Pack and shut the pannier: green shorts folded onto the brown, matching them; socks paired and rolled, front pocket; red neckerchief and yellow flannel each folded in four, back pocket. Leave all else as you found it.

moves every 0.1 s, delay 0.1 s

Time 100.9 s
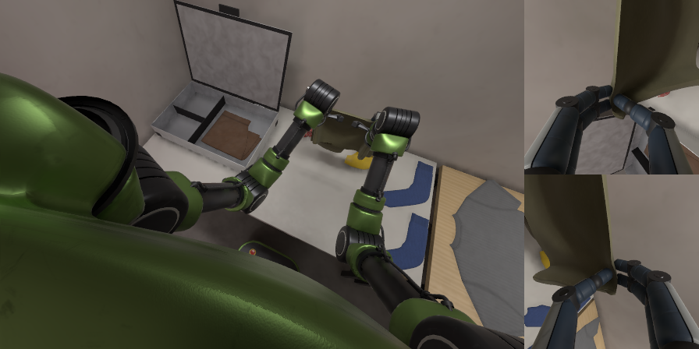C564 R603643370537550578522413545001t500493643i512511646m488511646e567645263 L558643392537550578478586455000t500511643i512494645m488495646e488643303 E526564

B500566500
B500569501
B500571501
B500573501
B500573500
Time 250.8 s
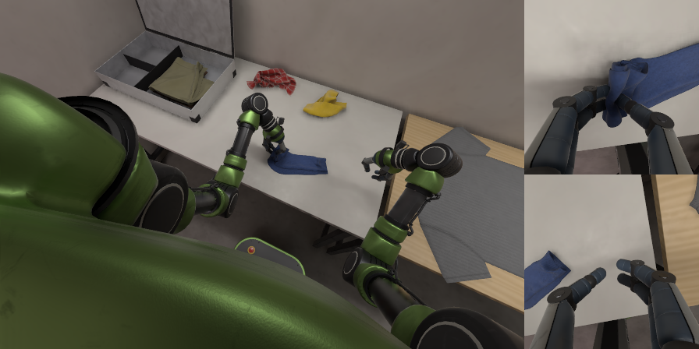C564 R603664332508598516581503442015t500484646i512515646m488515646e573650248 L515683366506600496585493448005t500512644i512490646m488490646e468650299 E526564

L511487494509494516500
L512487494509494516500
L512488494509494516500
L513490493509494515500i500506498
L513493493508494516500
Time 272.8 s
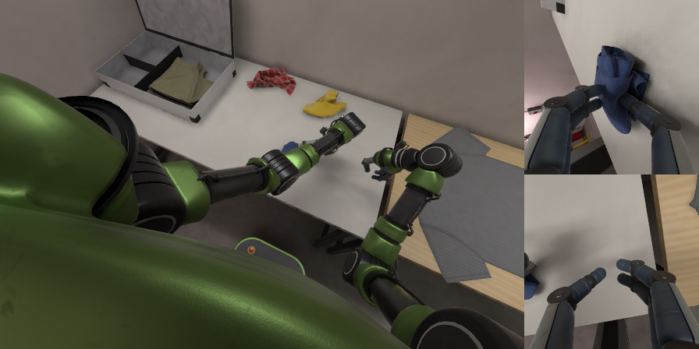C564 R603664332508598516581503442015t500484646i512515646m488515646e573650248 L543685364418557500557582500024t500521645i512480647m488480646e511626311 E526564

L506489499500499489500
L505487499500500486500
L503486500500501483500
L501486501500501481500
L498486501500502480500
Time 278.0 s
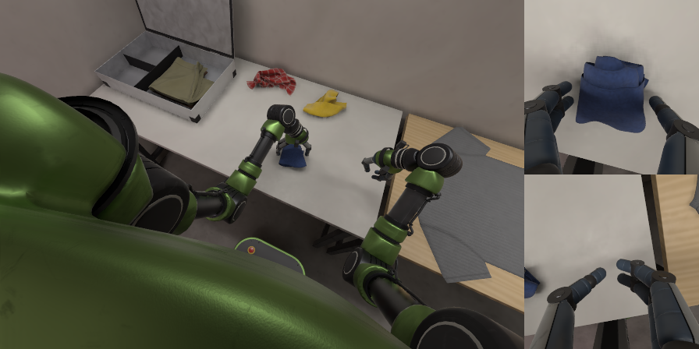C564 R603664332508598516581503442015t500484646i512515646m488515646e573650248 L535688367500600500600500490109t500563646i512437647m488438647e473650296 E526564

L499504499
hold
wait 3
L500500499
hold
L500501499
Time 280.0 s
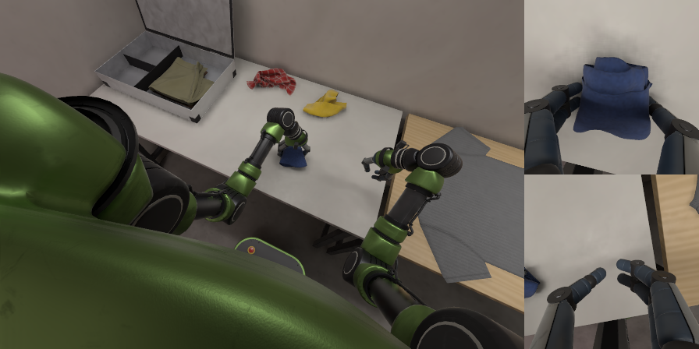C564 R603664332508598516581503442015t500484646i512515646m488515646e573650248 L534690367500600501600500490075t500547646i512455646m488454647e473650295 E526564

L500501499t500489500i500512500m500512500
Lt500488500i500510500m500512500
L499501499t500495500i500505500m500505500
L499501499t500495500i500504500m500505500
L499501499t500495499i500504500m500504499
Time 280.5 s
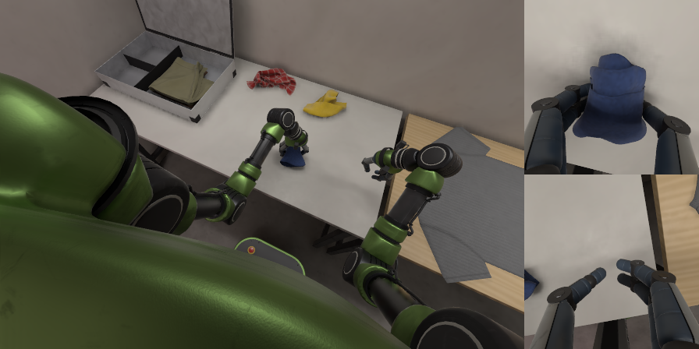C564 R603664332508598516581503442015t500484646i512515646m488515646e573650248 L535691367500600501600500490048t500533646i512468647m488467647e473650295 E526564

L499501499t500491498i500506499m500507499
L500502499t500489497i500509498m500509498
Lt500493499i500507499m500506499
Lt500497500i500504500
L499501500
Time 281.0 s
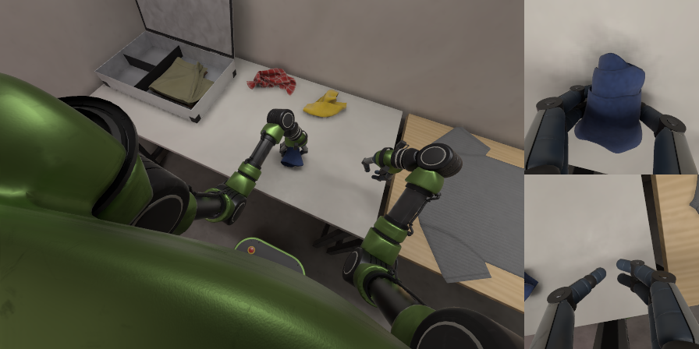C564 R603664332508598516581503442015t500484646i512515646m488515646e573650248 L535692367500600501600500490031t500524644i512476646m488476646e473650295 E526564

L499501500
Lt500500501i500501500
Lm500500501
Lt500501500
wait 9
L500501499
hold
hold
Lt500500501
L499500499
hold
hold
hold
L500495499t500499499m500502499
L500490499t500495499i500504500m500504499
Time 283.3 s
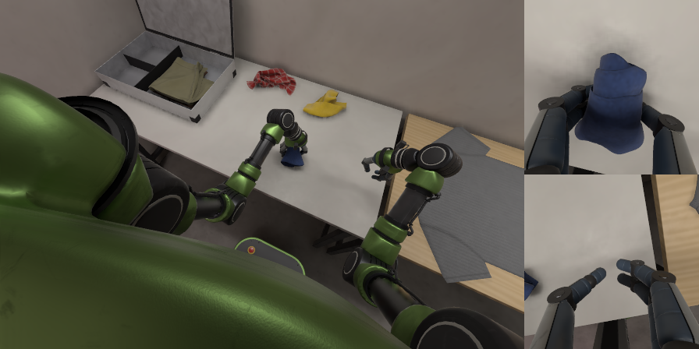C564 R603664332508598516581503442015t500484646i512515646m488515646e573650248 L534691367500600501600500490032t500525645i512476646m488475646e473650295 E526564

L500483500499500501500t500492498i500506499m500507499
L499478500t500491497i500507498m500507498
L497475502499503501500t500492498i500507499m500507499
L495474505500507500500i500506499
L492475510500510500500
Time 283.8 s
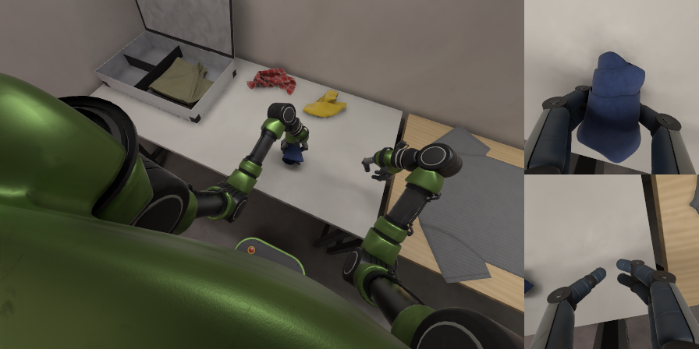C564 R603664332508598516581503442015t500484646i512515646m488515646e573650248 L534683367499600500599501487018t500517643i512482646m488482645e474649298 E526564

L489477515500511500500t500497500
L487480518499511500500t500499500i500502500m500502500
L485484519499510500500i500501500m500501500
L487487517500508500500t500500501
L489491514500506500500i500501500m500500501
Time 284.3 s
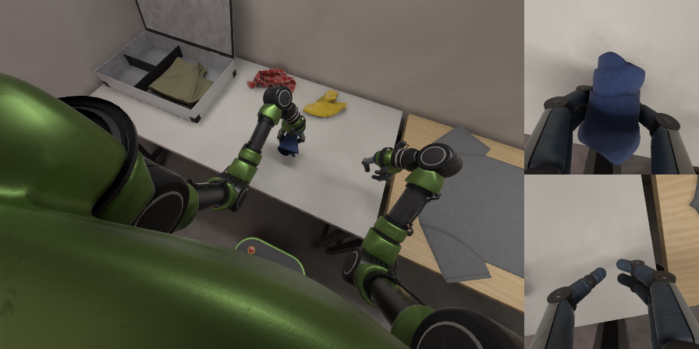C564 R603664332508598516581503442015t500484646i512515646m488515646e573650248 L530676374500600499597500474019t500518644i512482646m488482646e475646304 E526564

L493494508500504500500t500500501
Lt500499500m500501500
hold
Li500501500
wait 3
L500500499
hold
L501500499
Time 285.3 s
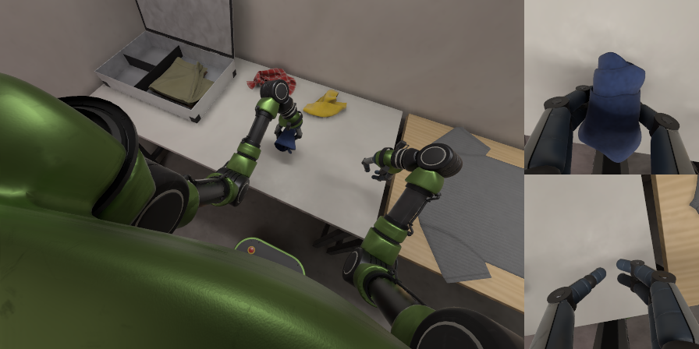C564 R603664332508598516581503442015t500484646i512515646m488515646e573650248 L527675377500600499595500470022t500520646i512481647m488481647e475645308 E526564

hold
Lm500501500
Lt500499500
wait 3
L499499499
R500496499e501496501 L499496499e500496501
R500489499e501489501 L499489499e500489501
R500479499e501480501 L499479499e501480501
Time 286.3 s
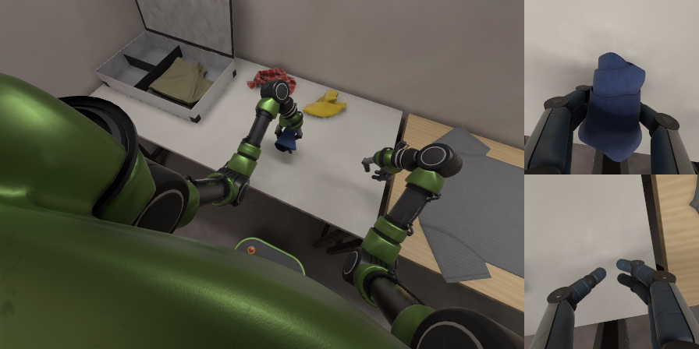C564 R603664332508598516581503442015t500484646i512515646m488515646e573649248 L528675376500600499595500470022t500520646i512481647m488481647e475644308 E526564

R499470499e501474502 L499471499e501474502
R499466499e502471503 L500466499e501471503
R499467499e502471503 L500467499e501471502
R500470499e501472502 L500469499e501471502
R500471499e501472501 L500471499e501472501
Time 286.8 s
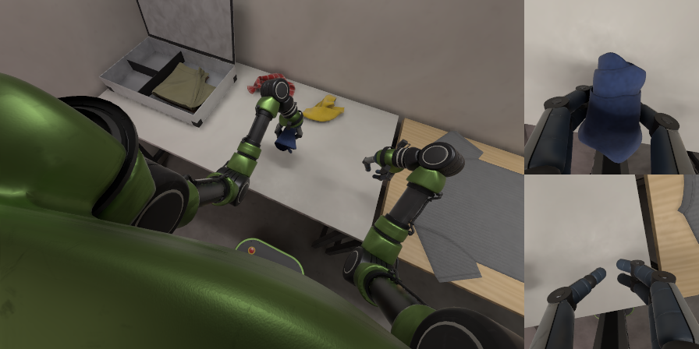C564 R603662332508598516581503442015t500484646i512515646m488515646e573650248 L528673377500600500595500470022t500520646i512481647m488481647e476645308 E526564

R500473499e501472501 L499473500e500472501
R499477499e499473499 L499478499e500473500
Re499480498 L499486499e500480499
hold
hold
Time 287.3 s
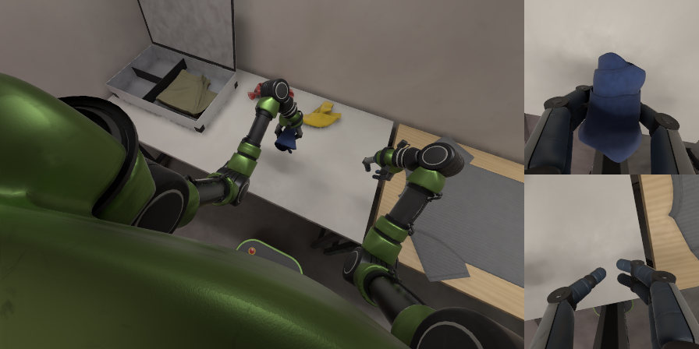C564 R603663332508598516581503442015t500484646i512515646m488515646e573650248 L528674377500600499595500470022t500520646i512481647m488481647e475645308 E526564

hold
hold
hold
B500501500
B500503500
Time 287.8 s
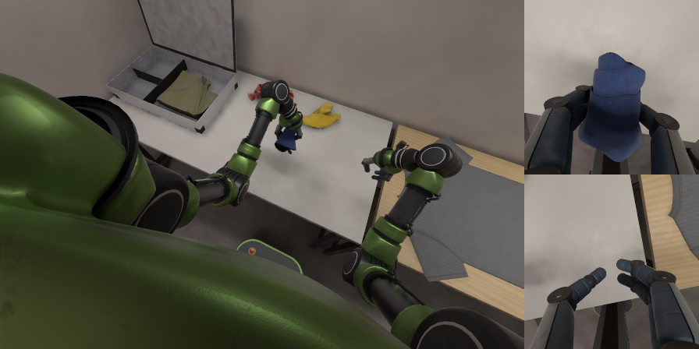C564 R603664332508598516581503442015t500484646i512515646m488515646e573650247 L528675376500600499595500470022t500520646i512481647m488481647e475645308 E526564

B500505500
B500506500
B500507500
B500508500
B501509500
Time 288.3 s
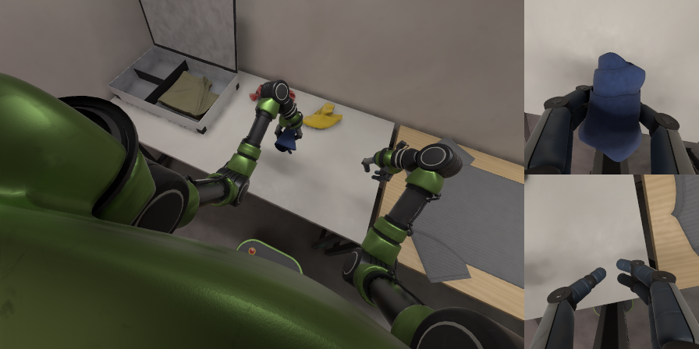C564 R603664332508598516581503442015t500484646i512515646m488515646e573650247 L528675376500600499595500470022t500520646i512481647m488481647e476645307 E526564

B501510500
B500511500
B500511500
B500511500
B500511500
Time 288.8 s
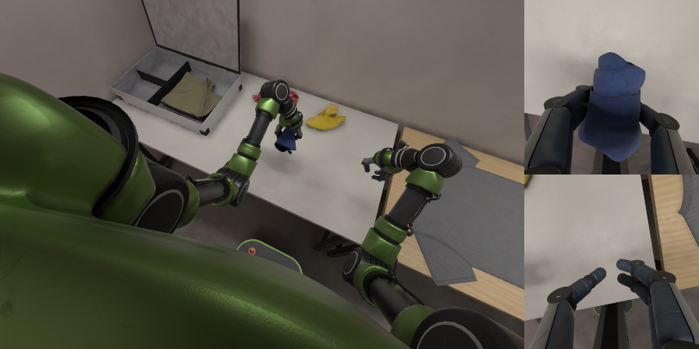C564 R603664332508598516581503442015t500484646i512515646m488515646e573650247 L528675376500600499595500470022t500520646i512481647m488481647e476645307 E526564

B500510500
B501509500
B501508500
B500507500
B500506500
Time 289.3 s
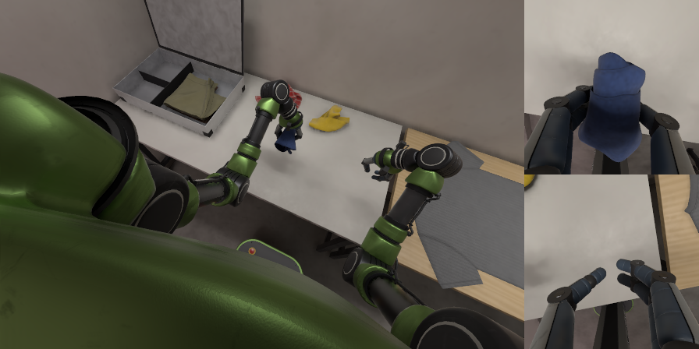C564 R603664332508598516581503442015t500484646i512515646m488515646e573650247 L528675376500600499595500470022t500520646i512481647m488481647e475645307 E526564

B500505500
hold
B500501500
B500501500
B500502500
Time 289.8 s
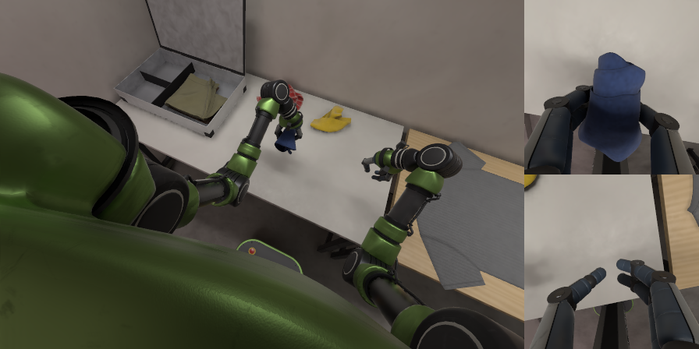C564 R603664332508598516581503442015t500484646i512515646m488515646e573650247 L528675376500600499595500470022t500520646i512481647m488481647e476645307 E526564

B500504500
B500505500
B500507500
B500508500
B500509500
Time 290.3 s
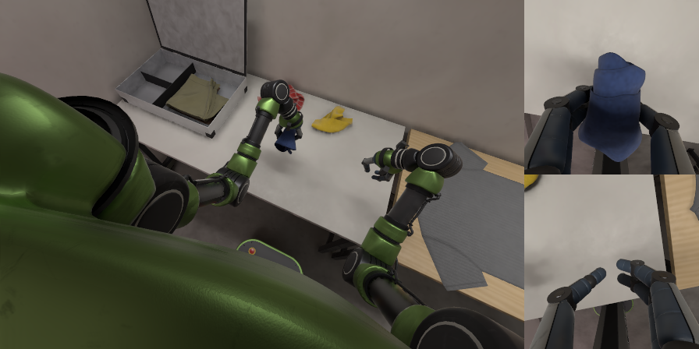C564 R603664332508598516581503442015t500484646i512515646m488515646e573650247 L528675376499600499595500470022t500520646i512481647m488481647e476645307 E526564

B501509500
B501510500
B500511500
B500511500
B500511500
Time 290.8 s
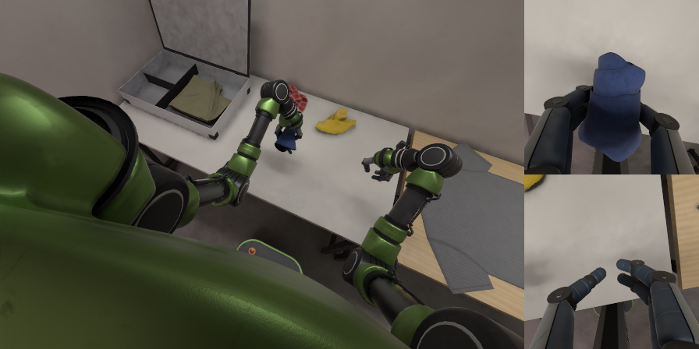C564 R603664332508598516581503442015t500484646i512515646m488515646e573650247 L528675376499600499595500470022t500520646i512481647m488481647e475645307 E526564

B501510500
B500509500
B500508500
B500508500
B501507500
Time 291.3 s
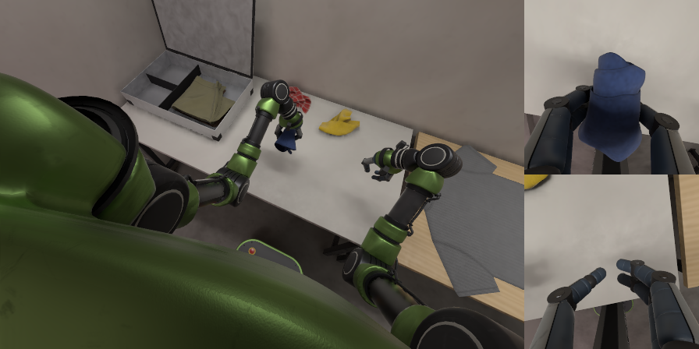C564 R603664332508598516581503442015t500484646i512515646m488515646e573650247 L528675376500600499595500470022t500520646i512481647m488481647e476645307 E526564

B500505500
B500503500
R500499499
hold
B500501500
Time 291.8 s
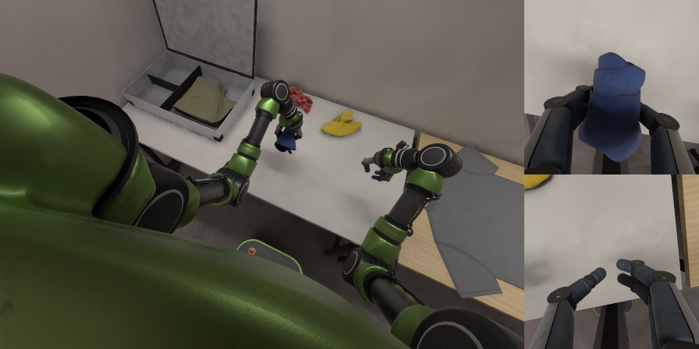C564 R603664332508598516581503442015t500484646i512515646m488515646e573650247 L528675376500600499595500470022t500520646i512481647m488481647e476645307 E526564

B500503500
B500505500
B500507500
B500508500
B500509500
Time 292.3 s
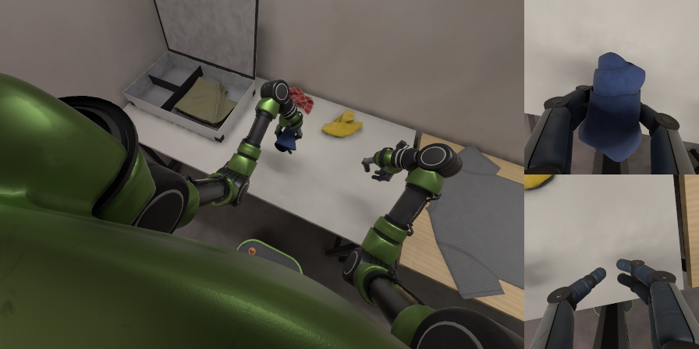C564 R603664332508598516581503442015t500484646i512515646m488515646e573650247 L528675376499600499595500470022t500520646i512481647m488481647e476645307 E526564

B501509500
B501510500
B500510500
B500511500
B500511500
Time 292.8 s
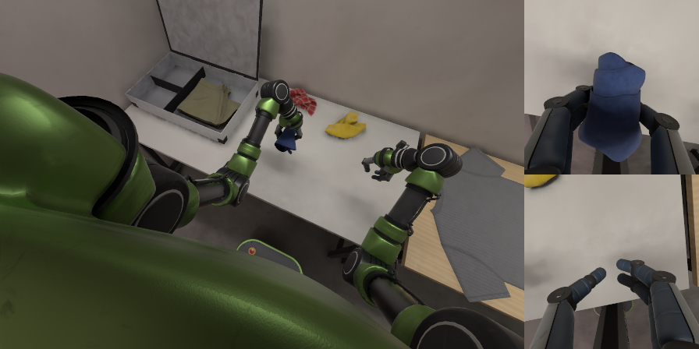C564 R603664332508598516581503442015t500484646i512515646m488515646e573650247 L528675376499600499595500470022t500520646i512481647m488481647e476645307 E526564

B501511500
B500510500
B500509500
B500508500
B501507500
